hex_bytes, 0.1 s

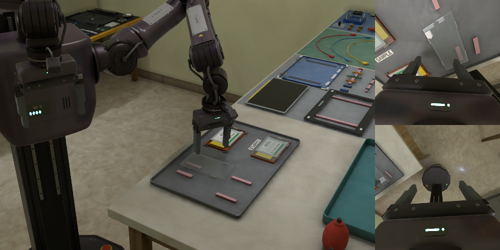R -281 476 878, 0 100 0, -86 0 -52, 110. L 78 733 1165, -1 100 -1, -90 -1 -43, 83. Base. Camera 785, 0 49 87, 100 -1 0

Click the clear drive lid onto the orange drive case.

80080080080080080000084B85E8247F380663F3E9800800800
